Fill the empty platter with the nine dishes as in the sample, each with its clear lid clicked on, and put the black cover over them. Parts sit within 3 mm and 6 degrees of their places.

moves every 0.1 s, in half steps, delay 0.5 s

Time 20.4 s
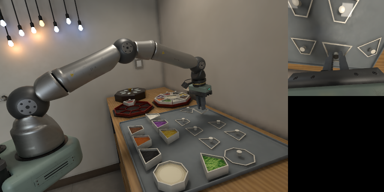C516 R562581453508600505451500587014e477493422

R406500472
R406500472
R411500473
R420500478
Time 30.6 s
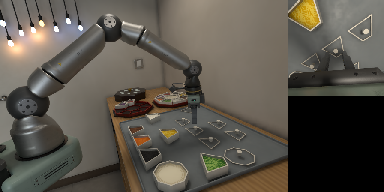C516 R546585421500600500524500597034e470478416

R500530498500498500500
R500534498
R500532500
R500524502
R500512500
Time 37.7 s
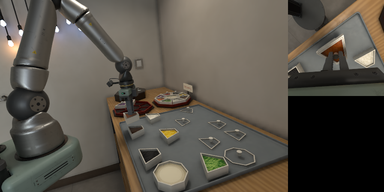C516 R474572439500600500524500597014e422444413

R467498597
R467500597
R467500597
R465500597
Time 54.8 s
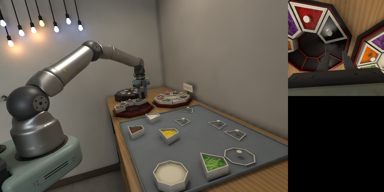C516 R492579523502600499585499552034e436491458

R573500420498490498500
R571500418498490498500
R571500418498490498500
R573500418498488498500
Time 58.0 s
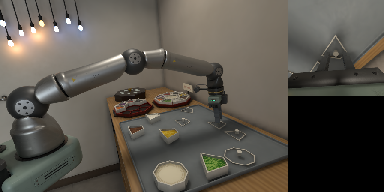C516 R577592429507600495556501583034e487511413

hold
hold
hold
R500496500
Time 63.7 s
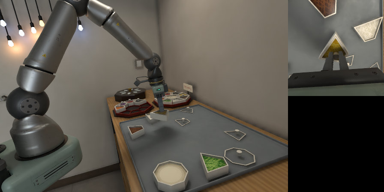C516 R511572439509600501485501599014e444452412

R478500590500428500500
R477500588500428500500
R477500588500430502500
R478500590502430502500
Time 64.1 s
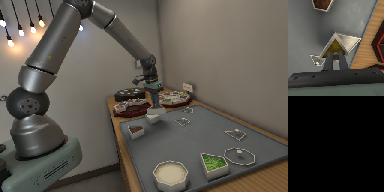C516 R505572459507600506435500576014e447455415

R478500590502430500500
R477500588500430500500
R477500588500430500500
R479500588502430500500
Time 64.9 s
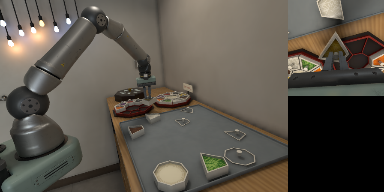C516 R495572499498600508403500476014e456471429

R488530543502466500500
R494536522500482500500
R497536507500494500500
R502528500
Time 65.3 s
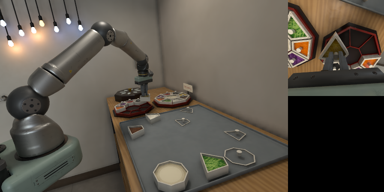C516 R491572516494600506424499435014e458480437

R502524500
R500522500
R500518500
R500516500
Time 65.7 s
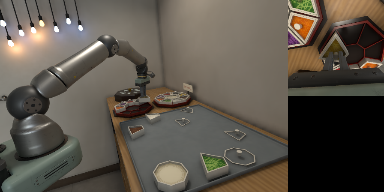C516 R488579526492600504444499417014e458493444

R500514500
hold
hold
R500502500500500500520
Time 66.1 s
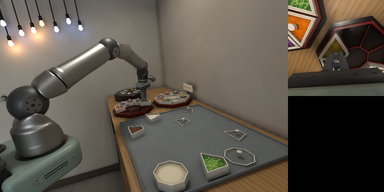C516 R488584526492600505444500417014e459495445

hold
R500500500
hold
R500498498
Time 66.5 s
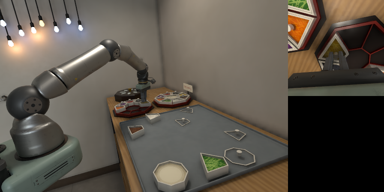C516 R488586526492600505444500417014e459496445

R500488500
R502474498
R511468485500508498500
R523470471500516498500
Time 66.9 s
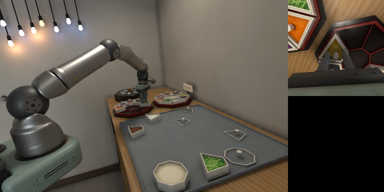C516 R488586526492600505444500417034e459496445

R537480452498526500500
R550492437496534501500
R560498424496542501500
R563500418498546498500
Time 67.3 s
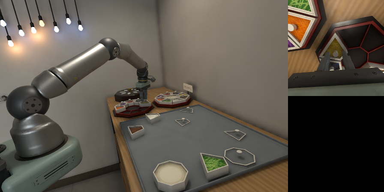C516 R489582524493600505442500419034e459492444

R564500415498546498500
R564500415498544498500
R567500417498546498500
R566498415498546498500
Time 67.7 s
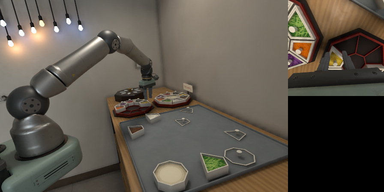C516 R500579511494600504423499436034e462485436

R564500415498546500500
R566500415498546500500
R565500417498546498500
R565500417498544498500
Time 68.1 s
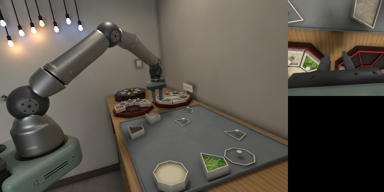C516 R515579492498600505406499467034e466480427

R564500415500544498500
R566502415500546498500
R565500417500546498500
R565500417500546498500
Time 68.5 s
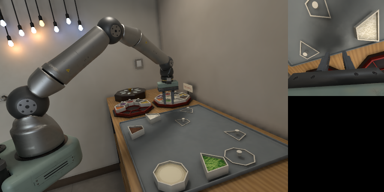C516 R529579474499600504400499503034e469478419

R566500415500546498500
R566500415502546498500
R564500415502546498500
R564500415502546498500
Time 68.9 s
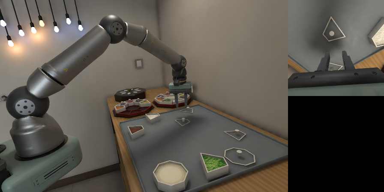C516 R542579457502600503406500533034e472478414

R567500417502546498500
R567500417502546498500
R565500417502544498500
R563502418502544498500
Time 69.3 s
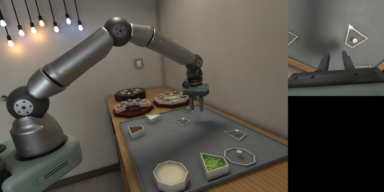C516 R559579436504600503426501567034e479483406

R554512428502538498500
R545520442502532498500
R531524463502522498500
R516526480502510498500
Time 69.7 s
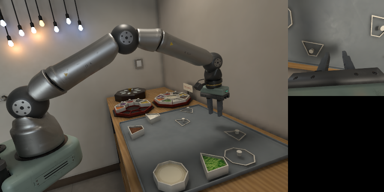C516 R573579417507600502454501589034e485492399

R507516493500504498500
hold
R500500500
hold
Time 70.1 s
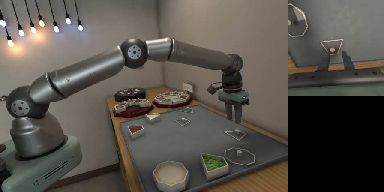C516 R583583404508600502477500597034e491504393

R500502500
R500514500
R500528498
R500534498
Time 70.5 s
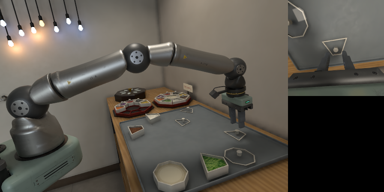C516 R584585403509600502479500598034e491506393

R500532500
R500524502
R500514500
R500504500
hold
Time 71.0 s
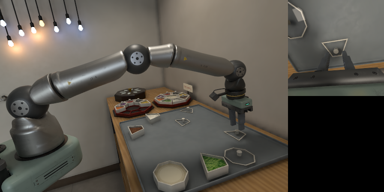C516 R584588403509600502479500598034e492507393

R500500500500500502466
hold
hold
hold
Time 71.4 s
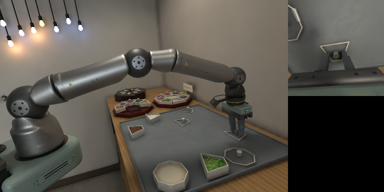C516 R584593403509600502479500598034e492510393

R500498500
R500488500
R500476500
R495460495
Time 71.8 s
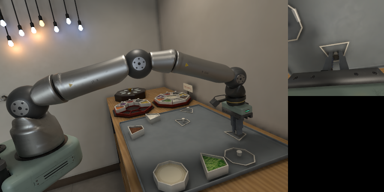C516 R584593403508600502479500598014e493511393

R487450486500504500500
R468452466500508500500
R450464447500512500500
R437478431500518500500
R429492423500520500500
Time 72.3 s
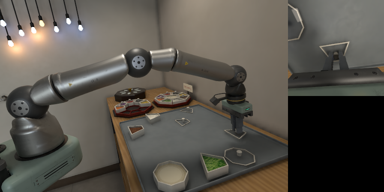C516 R584590403508600502479500598014e492507393

R424500420500520500500
R422500420500520502500e462438463
R424500418500522502500
R426500419500520502500
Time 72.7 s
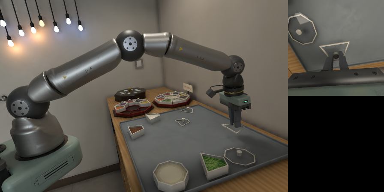C516 R576580394509600501486500599014e485488389

R434500430500518500500
R444500438498516500500
R458500456498512502500
R472500471500508502500
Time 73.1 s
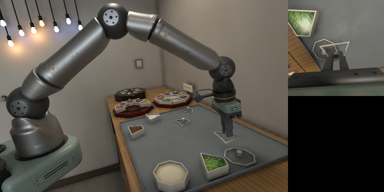C516 R561580378509600500500500600014e478476383

R487500484
hold
hold
hold
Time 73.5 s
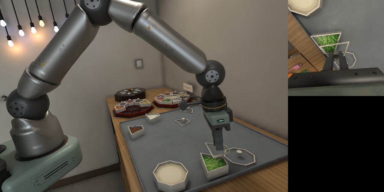C516 R546580361509600499516500599014e470466376

hold
R500518500
R500534500
R500532500
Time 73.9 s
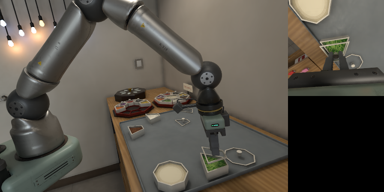C516 R543580358509600499518500598014e469465376

R500524500
R500526500
R500530500
R500532500
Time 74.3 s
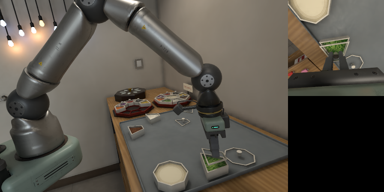C516 R543584358509600499518500598014e471467375

R500526500
R500514500
R500498500
R500484500
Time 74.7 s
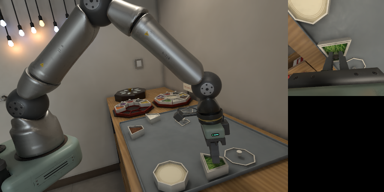C516 R543587358509600499518500598015e473469375

R500474500
R500480500
R500492500
hold
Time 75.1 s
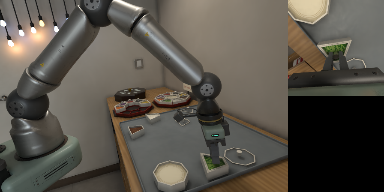C516 R543587358509600499518500598014e472468375

hold
hold
R500484500
R498466502
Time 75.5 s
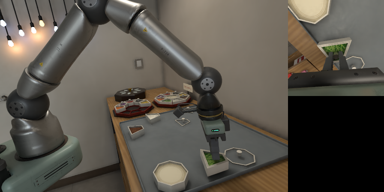C516 R543584358509600499518500598014e471467375

R496456509500498500500
R490454518500496500500
R476462542500490500500
R462476565500484500500
R453490581500482500500
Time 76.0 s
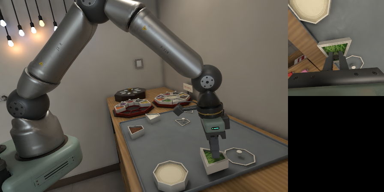C516 R543581358509600499518500598014e470466375

R448498586500480500500
R447500591500478500500
R447498591500478502500
R447498589500480502500
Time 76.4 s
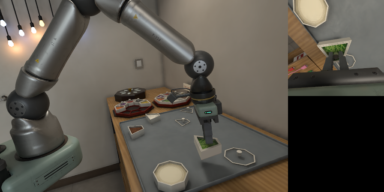C516 R538572367509600499511500599014e462458380

R447500591500480500500
R447500591500478500500
R447500591500478500500
R447500591500478500500
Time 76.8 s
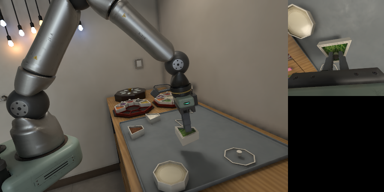C516 R526572387509600501494500600014e454452387

R447500591500478500500
R447500589500480502500
R447498589500480502500
R447498591500478500500
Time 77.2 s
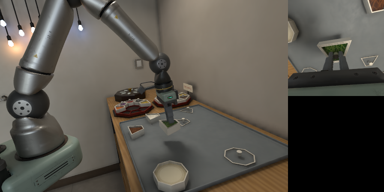C516 R514572407509600502478500598014e447449393

R447500591502478500500
R447500591502480500500
R447500589500480500500
R447500589500478500500
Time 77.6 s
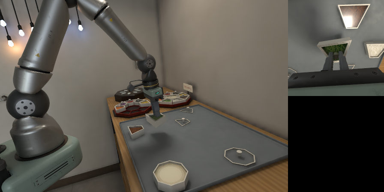C516 R502572427508600503463500593014e441447400

R449500590500478502500
R447498591500478502500
R447500591500478500500
R447500591502478500500
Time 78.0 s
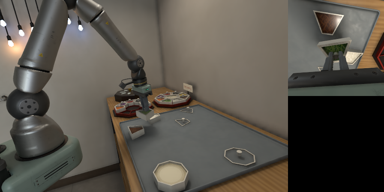C516 R490572447508600505448500585014e437447407

R447500589502480500500
R447500589500480500500e496516538
R447500591500478500500
R452502583500480500500
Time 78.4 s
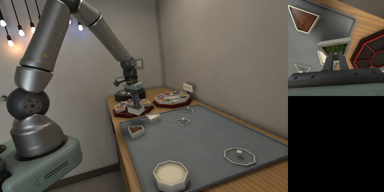C516 R480572465507600506436500577014e435448413

R454506575502482500500
R465518558502486500500
R477528539500490500500
R488534521
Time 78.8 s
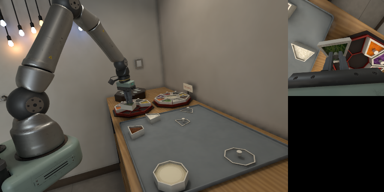C516 R466572487506600507423500563014e432452424

R497534505
R502530498
R500526500
R498522500
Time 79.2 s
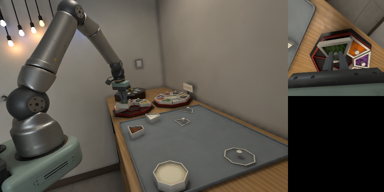C516 R458576500505600508416500555014e432458432

R500518500
R500514498
R500514500
R500508500
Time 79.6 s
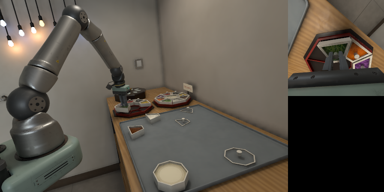C516 R458583501505600508416500554014e433461436

hold
hold
R500502500500500500520
R500498500
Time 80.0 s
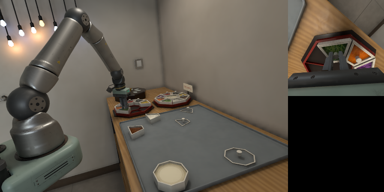C516 R458586501505600508416500554014e434463438

R500486500
R504474499
R514468491500506500500
R530470479500514502500
R554482462499522504500
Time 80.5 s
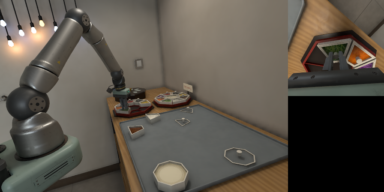C516 R458586501505600508416500554034e434463437

R571494451499528504500
R583498446498534502500
R588498441498538502500
R589500439499538504500
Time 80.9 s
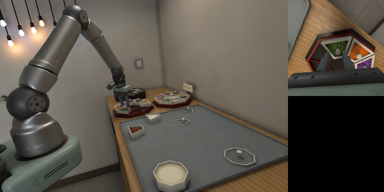C516 R460581500505600508418500557034e433460435

R589502439499538504500
R589500439498538502500
R589500439498536502500
R589500439498538502500
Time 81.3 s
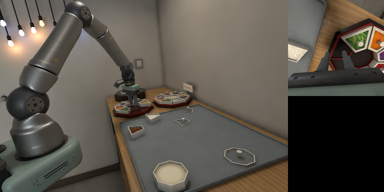C516 R479579487504600506436498577034e440459428

R589500439498538502500
R589500439498538502500
R589500439498538502500
R590502441498536502500
